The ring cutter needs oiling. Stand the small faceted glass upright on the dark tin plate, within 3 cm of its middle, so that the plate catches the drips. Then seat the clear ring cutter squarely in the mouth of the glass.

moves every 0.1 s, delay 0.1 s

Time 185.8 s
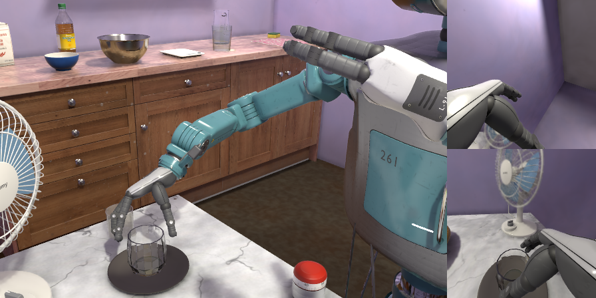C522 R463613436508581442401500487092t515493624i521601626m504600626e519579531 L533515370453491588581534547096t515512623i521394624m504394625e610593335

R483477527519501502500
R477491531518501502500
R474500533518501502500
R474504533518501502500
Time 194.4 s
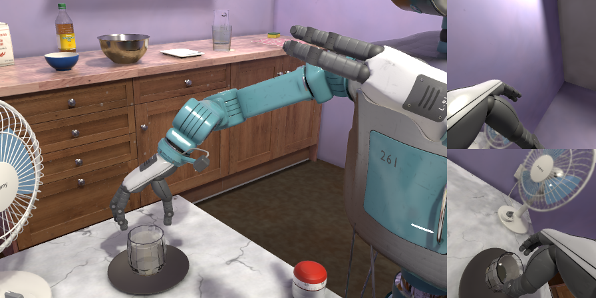C522 R465605433501600497401500485069t515505625i521588625m504589625e504572508 L533515370453491588581534547096t515512623i521394624m504394625e609593335

R513473511484500497500
R517476513483500497500
R519480514484500497500
R519484513485500497500
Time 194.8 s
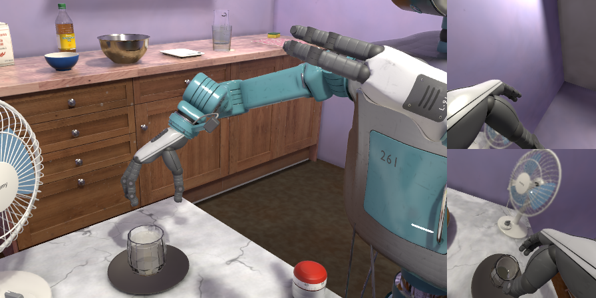C522 R472593437504596472401500485069t515505625i521588625m504589625e508568524 L533515370453491588581534547096t515512623i521394624m504394625e609593335

R516488510488500498500e514495527
R511492507492500499500
R506496504496500499500
hold
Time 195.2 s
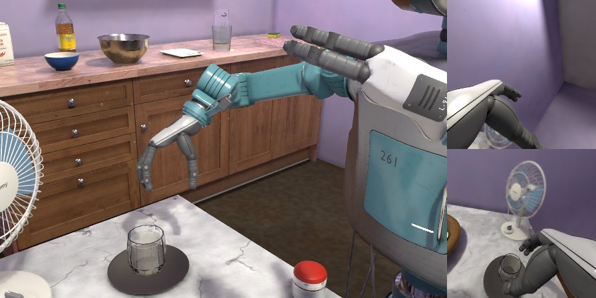C522 R477589440506591460401499485069t515505625i521588625m504589625e512566532 L533515370453491588581534547096t515512623i521394624m504394625e609593335

hold
hold
hold
hold
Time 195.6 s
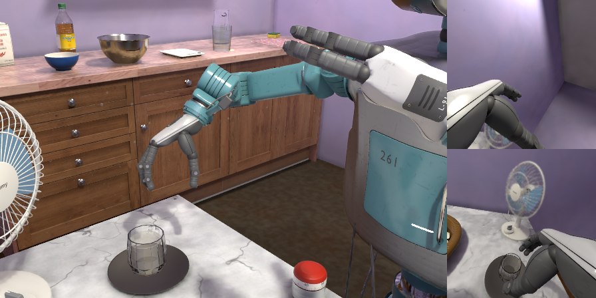C522 R477589440506591459401500485069t515505625i521588625m504589625e513566533 L533515370453491588581534547096t515512623i521394624m504394625e609593335

hold
hold
hold
hold
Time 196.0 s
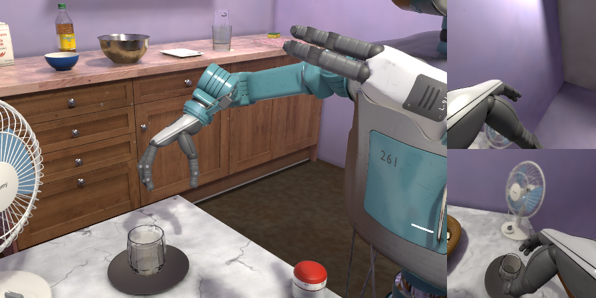C522 R477589440506591459401500485069t515505625i521588625m504589625e513566533 L533515370453491588581534547096t515512623i521394624m504394625e609593335

done
